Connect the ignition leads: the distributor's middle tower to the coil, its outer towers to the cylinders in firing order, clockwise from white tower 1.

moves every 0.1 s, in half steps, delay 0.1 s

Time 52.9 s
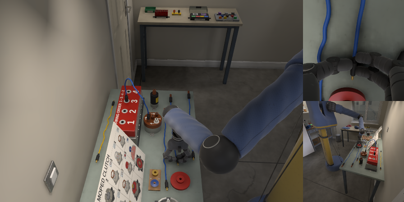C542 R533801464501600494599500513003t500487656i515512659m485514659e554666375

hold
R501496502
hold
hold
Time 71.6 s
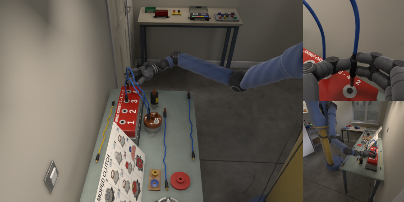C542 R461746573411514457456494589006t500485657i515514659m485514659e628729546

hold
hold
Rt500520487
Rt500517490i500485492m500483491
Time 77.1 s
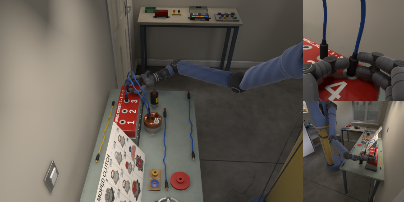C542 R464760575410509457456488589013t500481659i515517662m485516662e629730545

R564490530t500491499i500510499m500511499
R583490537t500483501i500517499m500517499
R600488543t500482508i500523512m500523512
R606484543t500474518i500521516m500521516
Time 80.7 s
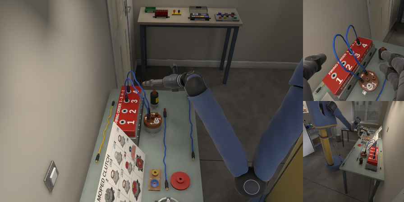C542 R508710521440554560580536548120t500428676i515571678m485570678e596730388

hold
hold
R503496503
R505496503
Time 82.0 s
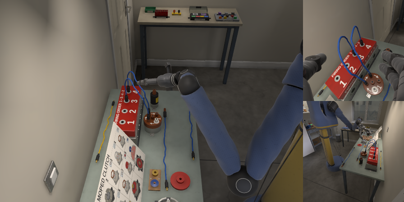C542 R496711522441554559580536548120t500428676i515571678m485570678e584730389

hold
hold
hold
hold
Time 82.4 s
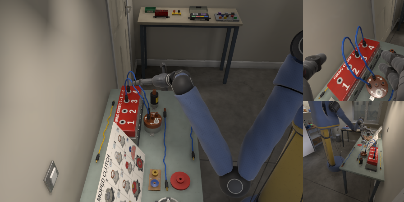C542 R497709522440554560580536548120t500428676i515571678m485570678e583729389

hold
hold
hold
hold
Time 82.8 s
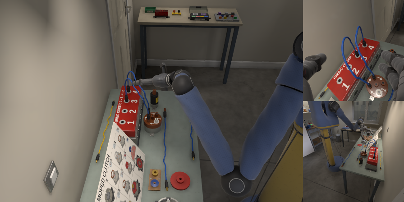C542 R495711522441554560580536548120t500428676i515571678m485570678e583730389

R499494489499500496500
R485494477497500489500
R472494464495500480500
R462496450492500475500
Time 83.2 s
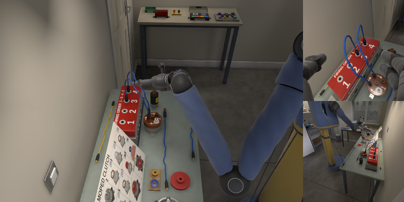C542 R493710519444558559582532547120t500428676i515571678m485570678e575720384

R446498438490496468500
R436502431487494465500
R433506434484492467500
R433510441484488469500e425400494
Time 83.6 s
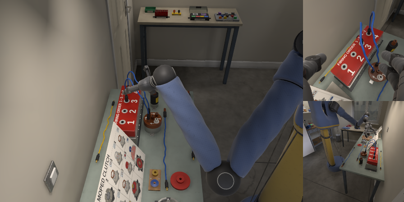C542 R479712504458574552586515548120t500428676i515571678m485570678e559698377

R430520446481486472500e425386494
R429532450476484475500e423372500
R425536457473482478500e421374518
R421538464471482484500e419380540
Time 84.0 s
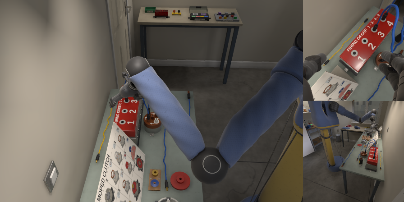C542 R463719492471589535582505556120t500428676i515571678m485570678e542672377

R420544472466482489500e417386563
R424550475461480492500e416388583
R432558477460480493500e417386600
R440564478460482495500e424388614
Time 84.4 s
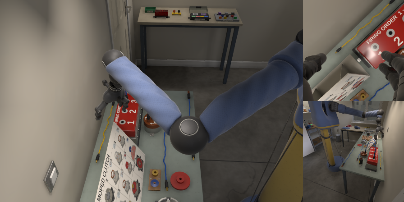C542 R445731484477597507574513566120t500428676i515571678m485570678e525646393

R452570471462482496500e433400625
R462578465466482495500e443420634
R472582457471486492500e455456631
R481584454476492487500e467514615
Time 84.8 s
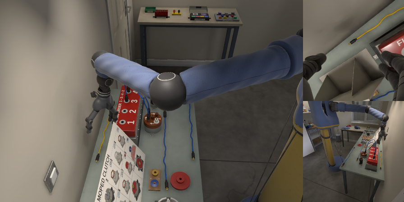C542 R434748476484596478566528570120t500428676i515571678m485570678e513628419

R494586455484502481500e480552590
R507588458492514475500e490570568
R520586464502526469500e498574547
R529580477513536468500e500566531
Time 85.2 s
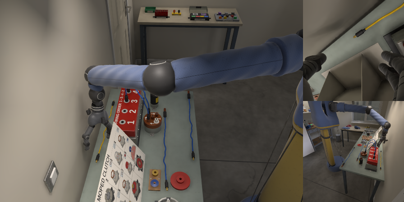C542 R433768466499595468574522564120t500428676i515571678m485570678e511639431

R530564489518544470500
R527546501523548475500
R521530508526550482500
R513516512526552486500
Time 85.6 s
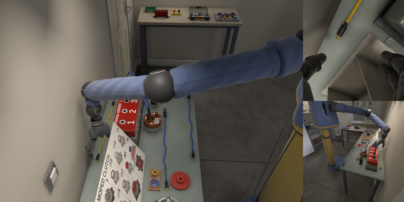C542 R438782464511597481593496536120t500428676i515571678m485570678e512645430

R508502517525548490500
R505492520522542496500
R504490516517532498500
R503492511513520499500
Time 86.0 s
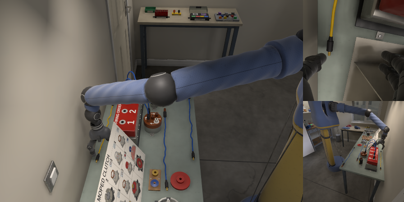C542 R439783468513599493599487499120t500428676i515571678m485570678e512643426

R502494507508510500500
R503496503
hold
hold
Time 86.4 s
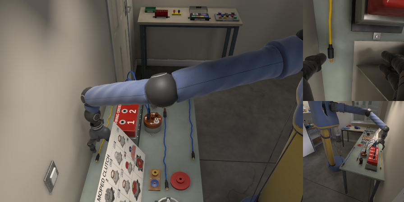C542 R439783469513599497599486492120t500428676i515571678m485570678e513643425

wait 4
R506496500
hold
hold
R490514497498502499500
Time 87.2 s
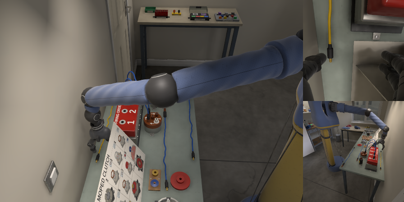C542 R439783469513599497599487492120t500428676i515571678m485570678e513643424

R481532495
R490536499498502499500
R502530499
R509524498
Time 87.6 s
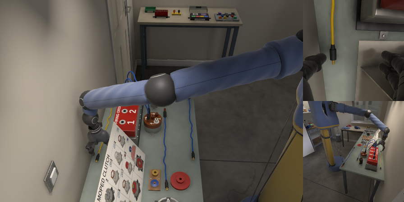C542 R436790469514599496598485491120t500428676i515571678m485570678e512649432

R509516496499500502500
R507508498
hold
R508498500
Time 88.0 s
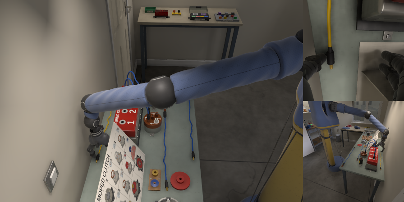C542 R437793468514599496599486491120t500428676i515571678m485570678e512651432

R513496499499500498500
R519494499499500496500
R524492502500500494500
R527492499500500492500
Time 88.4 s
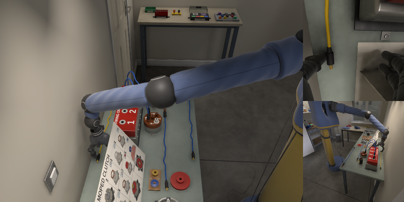C542 R439793468516599495598484491120t500428676i515571678m485570678e512651432

R527492499500500492500
R523494500500500494500
R518492501499500496500t500506501i500497500m500497500
R510488501t500514501i500489500m500489500
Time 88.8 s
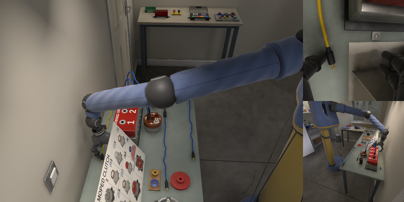C542 R444792468521598495597479491120t500428676i515571678m485570678e512651431

R502484501t500507501
R491490504498496506500t500496500i500489500m500489500
R482500506497494512500i500489500m500489500
R480506505498494514500t500494499i500489500m500489500
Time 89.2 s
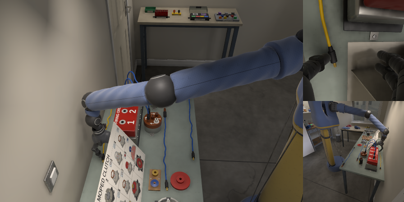C542 R442791469518598494598481493103t500433677i515559678m485558678e512650431

R480506507498494514500i500489498m500489498
R480506507498494516500i500488493m500488492
R479506509500494516500i500488488m500488487
R480506507500494516500i500487484m500488484
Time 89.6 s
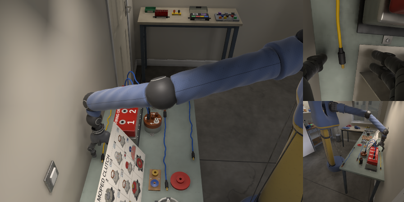C542 R436793470508599494600492498091t500430677i515543674m485543674e513651429

R482504506498494514500i500489488m500489489
R491502504i500490493m500490494
R498498501499498504500i500491498m500490498
Ri500495500m500494500
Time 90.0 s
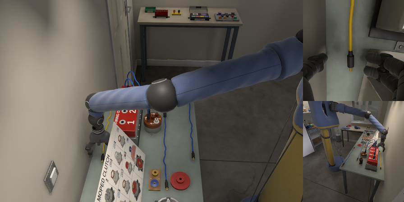C542 R432795472500600493600500501076t500431677i515530660m485529660e513652427

Ri500495500m500495500
Rt500504500i500501500m500501500
Rt500515500i500496498m500496498
Rt500530498i500490495m500490495
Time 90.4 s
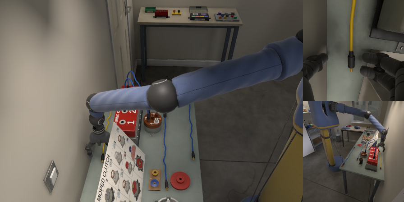C542 R432795472499600493600501501068t500434677i515525660m485525660e513652427

Rt500541494i500483492m500483492
Rt500533494i500485493m500485493
Rt500477500i500507504m500507504
Rt500483496i500511507m500512507
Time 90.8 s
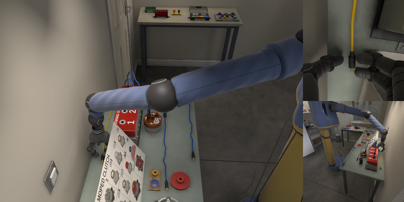C542 R432795472500600493600500501012t500475672i515510653m485509653e513652428

Rt500506485
Rt500535477i500497499m500497499
Rt500512491i500501500m500501500
Rt500500498
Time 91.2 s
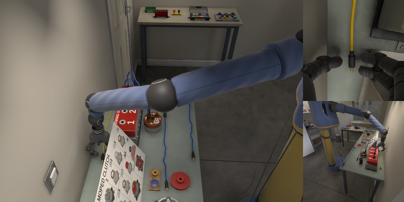C542 R432795471500600493600500501017t500479658i515519659m485519659e513652428

R504482501502496501500t500496502i500504502
R501464502502492501500i500502501m500502501
R502466501500492500500
hold
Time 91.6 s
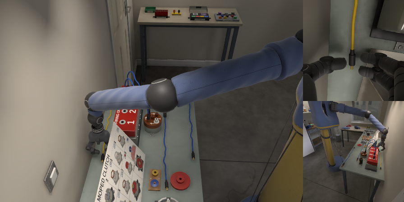C542 R432790472500600494600500505023t500476659i515522660m485521660e513649426

R504494501500500500500
hold
hold
R502512499
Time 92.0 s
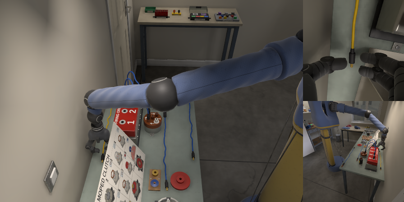C542 R432790472500600494600500506023t500476659i515522660m485522660e513649426

R503528497
R504532499
R504530499
R504522499
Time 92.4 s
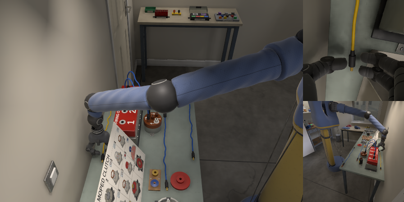C542 R432796471501600494600500506023t500476659i515522660m485522660e514654429

R504512499
R505504497
hold
hold
